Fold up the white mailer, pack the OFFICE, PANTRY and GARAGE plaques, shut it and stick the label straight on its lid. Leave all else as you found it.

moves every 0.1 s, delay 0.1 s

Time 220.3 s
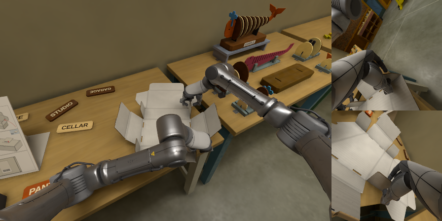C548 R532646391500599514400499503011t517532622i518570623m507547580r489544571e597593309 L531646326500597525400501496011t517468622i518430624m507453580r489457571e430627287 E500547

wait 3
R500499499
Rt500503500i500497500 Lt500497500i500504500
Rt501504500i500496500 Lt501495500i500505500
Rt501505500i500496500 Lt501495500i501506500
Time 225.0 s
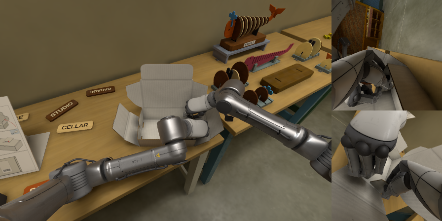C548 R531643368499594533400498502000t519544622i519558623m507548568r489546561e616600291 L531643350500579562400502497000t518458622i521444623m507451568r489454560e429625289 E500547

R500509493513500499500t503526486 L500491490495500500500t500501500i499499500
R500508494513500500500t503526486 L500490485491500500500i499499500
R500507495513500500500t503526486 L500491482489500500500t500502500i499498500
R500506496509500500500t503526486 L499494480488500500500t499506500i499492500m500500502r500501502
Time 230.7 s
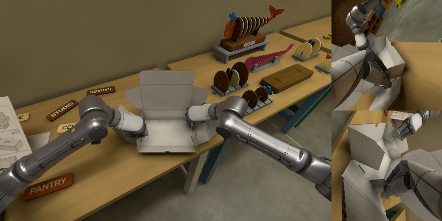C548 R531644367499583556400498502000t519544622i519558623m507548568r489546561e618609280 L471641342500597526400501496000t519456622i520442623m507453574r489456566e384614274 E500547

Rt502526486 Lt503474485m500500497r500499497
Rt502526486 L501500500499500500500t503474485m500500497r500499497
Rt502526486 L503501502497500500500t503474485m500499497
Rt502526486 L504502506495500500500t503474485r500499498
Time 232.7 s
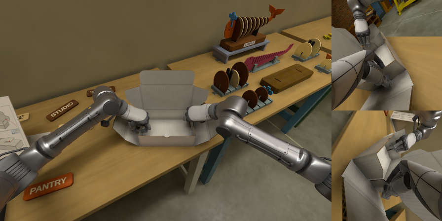C548 R531644367499582557400498502000t519544621i519558623m507548568r489546561e618609280 L472649354500600505400500496000t519456621i520442623m507451568r489453560e392611287 E500547

R501507497516501500500t502525486 Lt503473486
R500507497518501500500t502525486 Lt503473486
R500507498519500499500t502525486 Lt503473486
R501507498519500499500t502526486 Lt503473486
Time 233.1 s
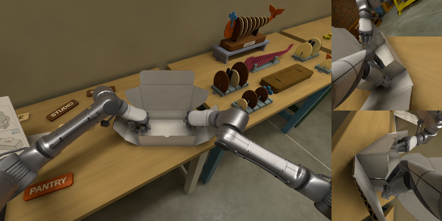C548 R531644367500568573400497502000t519544621i519558623m507548568r489546561e617617271 L472649354500600505400500496000t519456622i520442623m507451568r489453560e392611287 E500547

R501508498519500499500t502526486 Lt503473486
R500509499518500498500t502526486 Lt503473486
R501509499516500498500t502526486 Lt503473486
R501509499513500499500t502526486 Lt503473486
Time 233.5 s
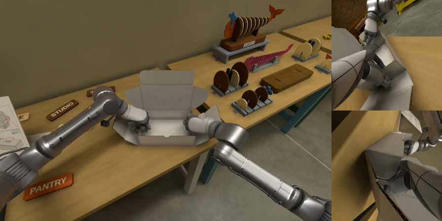C547 R531644368500546589400498501000t519544622i519558623m507548568r489546561e612626259 L472649354500600505400500496000t519456622i520442623m507451568r489453560e392611288 E500547

R501509499509501499500t502526486 Lt503473486
R501509499505501499500t503526486i506475482 Lt503473486
Rt503526486 Lt503473486
Rt503526486 Lt503473486
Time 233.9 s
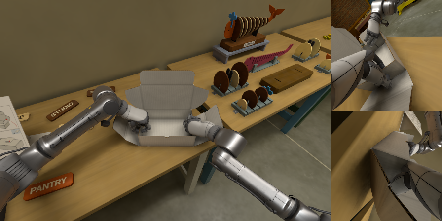C547 R531644368500538593400498501000t519544622i519558623m507548568r489546561e608631253 L473650354500600505400500496000t519456622i520442623m507451568r489453560e393611288 E500547

Rt503526486 Lt503473486i505524484
Rt503526486 Lt502483492i503515491
Rt503526486 L500502500t500497499i500503499
Rt503526486 L500501500t500501500i500499500
Rt503526486
Rt503526486 L501499500t500501500i500499500
Rt503526486 L502497500t500501500i500499500
Rt503526486 L502489500t499504500i499496500
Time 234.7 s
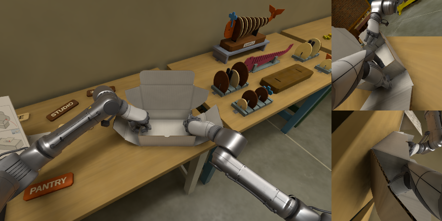C547 R531644367500538593400498501000t519544622i519558623m507548568r489546561e609630253 L473649354500600505400500496000t518458622i520441623m507451568r489453560e393611288 E500547

Rt503526486 L500475500t499508500i499492500m500501505r500502504
Rt503526486 L499463499t499509500i499491500m500501506r500501505
R501509500t503526485 L498459499i499494501m500500506r500501506
Rt503526486 L499465500m499500506r500501506
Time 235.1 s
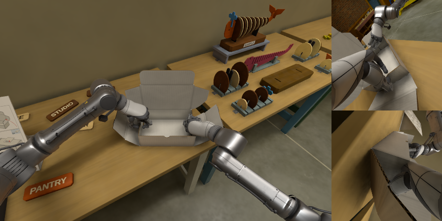C548 R531644367500538593400498501000t519544622i519558623m507548568r489546561e609630253 L473640354500600505400500496007t517465622i519433623m507452572r489454564e391608290 E500547

Rt503526486 L499481500m499500506
Rt503526486 Lm500501504r500502504
Rt503526486 Lm500500502r500501502
Rt503526486 Lm500500501
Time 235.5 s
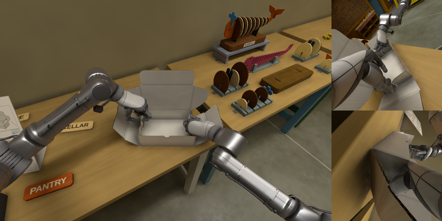C547 R531644367500538593400498501000t519544622i519558623m507548568r489546561e609630253 L472631354500600505400500496011t517468622i518430624m507453579r489456570e390604293 E500547

Rt503526486 Lm500500501
Rt503526486 L501500500
Rt503526486 L501501501
Rt503526486 L501501501
Rt503526486
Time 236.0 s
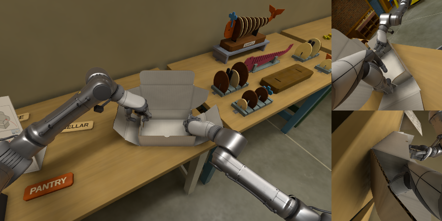C547 R531644367500538593400498501000t519544622i519558623m507548568r489546561e609630253 L472631354500600505400500496011t517468622i518430624m507453580r489456571e390604293 E500547

Rt503526486
Rt503526486
Rt503526486
Rt503526486 Lt499502503i500497503m500500503
Rt503526486 Lt497511509i500485510m499498518r500502510
Rt503526486 Lt495526513i502471512m498478543r499493537
Rt503526486 Lt494534508i504467507m499454549r498464555
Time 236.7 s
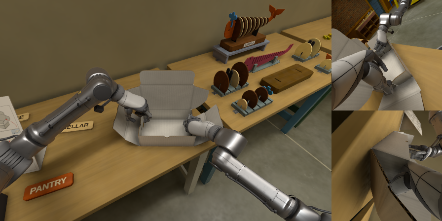C547 R531644367500538593400498501000t519544622i519558623m507548568r489546561e609630253 L473631354500600505400500496024t515476629i518419632m506453593r489459579e390604293 E500547

Rt503526486 Lt495529501i505476500m499445533r500435545
Rt503526486 Li505489498m502458511r501441520
Rt503526486 Lm501477500r501472503
Rt503526486 Lr500488498
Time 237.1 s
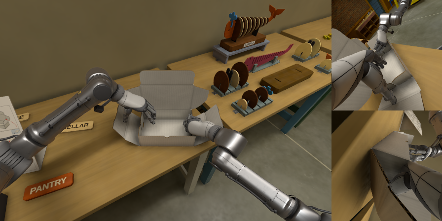C547 R531644367500538593400498501000t519544622i519558623m507548568r489546561e609630253 L472631354500600505400500496101t509509633i524390635m506393636r489394633e390604293 E500547

Rt503526486 L500499500t500499500m500500499r500497499
Rt503526486 L497496501500500499500t501495500i500503500m500506500r500502499
Rt503526486 L493491503500500497500t501492500i500507500m500509500r500508500
Rt503526486 L488485505500501494500t502490500i500509500m500510500r500510500
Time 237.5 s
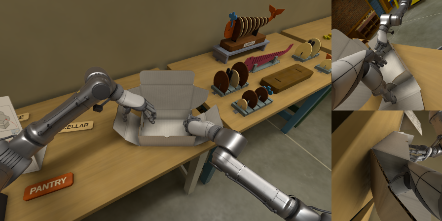C547 R531644367500538593400498501000t519544622i519558623m507548568r489546561e608630253 L472630354501600505400501496097t509506634i524392636m506393635r489392631e389604293 E500547

Rt503526486 L483479507499501493500t502490500i501507499m500510500r500510500
Rt503526486 L480477507499501492500t502490500i501507499m500510500r500510500
Rt503526486 L480476507499501492500t502490500i500508499m500511500r500510500
Rt503526486 L480477507499501492500t502490501i500509500m500511500r500511500
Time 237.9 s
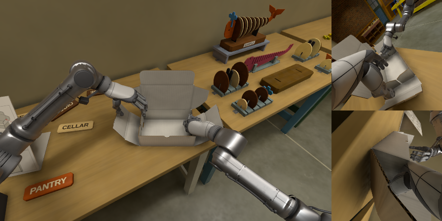C547 R531644367500538593400498501000t519544622i519558623m507548568r489546561e609630253 L465621357512599504401512497072t512493633i525403635m506406635r489405631e385600291 E500547

Rt503526486 L480477508499501492500t502490500i500510500m500511500r500511500
Rt503526486 L478480508499501491500t502489500i500510500m500505500r500506500
Rt503526486 L476483509499501490500t500497500i500511500m500505500r500505500
Rt503526486 L473491508499501490500t500498500i500505500m500504500r500504500
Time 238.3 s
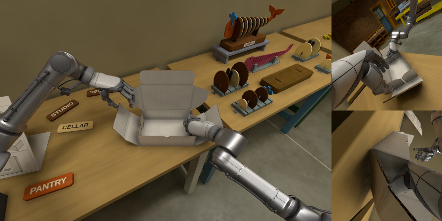C547 R531644367500538593400498501000t519544622i519558623m507548568r489546561e609630253 L456612360525597503403525499047t514480634i525416635m506417635r489417631e381597290 E500547

Rt503526486 L471499508499501490500t500502500i500500501m501500500
Rt503526486 L472508507499501491500t500493499i500503499m500502499
Rt503526486 L473514506499501491500t500501500i500501500m500501500
Rt503526486 L476518505499501492500t500498500i500502500
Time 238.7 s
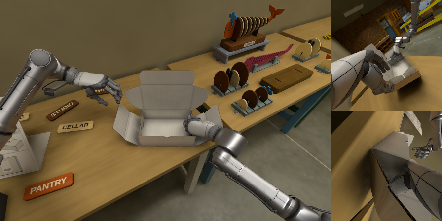C547 R531644367500538593400498501000t519544622i519557623m507548568r489546561e609630253 L445612363539592501408539500041t514477634i525421635m506420635r489420632e378598287 E500547

Rt503526486 L479522505499500493500t500492499i499505500m500502500
Rt503526486 L485526504499500493500t500500501i500501500m501500500
Rt503526486 L491528503500501494500t500501500i500499500
Rt503526486 L498530502500501496500m500499500
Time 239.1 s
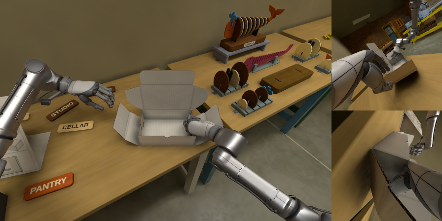C547 R532644367500538593400498501000t519544622i519557623m507548568r489546561e609630253 L437622365550587500413550500037t514476634i525423635m507421635r489420632e379602284 E500547

Rt503526486 L505530501500500497500t500501500
Rt503526486 L509529500500500498500
Rt503526486 L510528500500500498500
Rt503526486 L513518500500500497500
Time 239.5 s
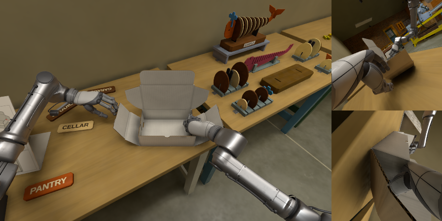C547 R532644367500538593400498501000t519544622i519558623m507548568r489546561e609630253 L439635366554584500416554501040t514477634i525421635m507421635r489420632e384607284 E500547

Rt503526486 L517505499500499497500
Rt503526486 L524491499503498496500
Rt503526486 L531483498506496494500
Rt503526486 L537482498507495493500
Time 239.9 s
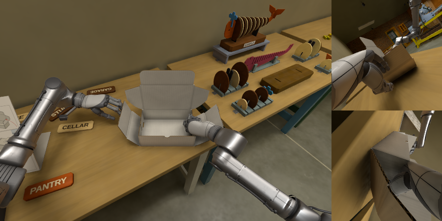C548 R532644367500538593400498501000t519544622i519557623m507548568r489546561e609630253 L447635366559581503419559501040t514477634i525421635m507421635r489420632e388611283 E500547

Rt503526486 L539486497507494494500m500498501
Rt503527485 L544494497507494495500m500494502
Rt504528485 L545499498507494496500m500494502
R499508500t504528485 L535504498505496498500m500495501
